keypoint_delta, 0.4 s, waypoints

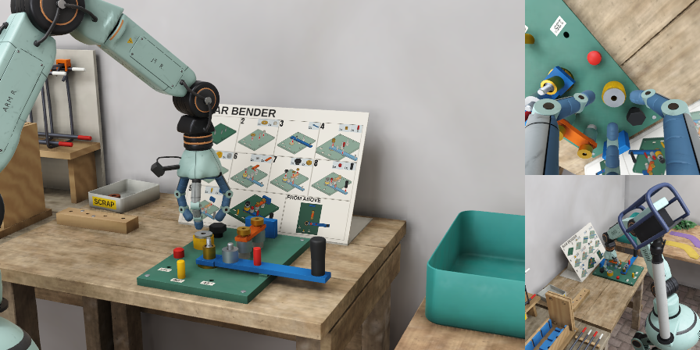R -137 504 1526, 1 100 -1, 11 1 99, 56, tips 0 -36 146, 31 18 146, -32 18 146. Base. Camera 570, -1 26 96, 100 2 0

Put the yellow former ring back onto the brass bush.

R500545501500501498500499507t500499500i501501500m500500500 B500500500
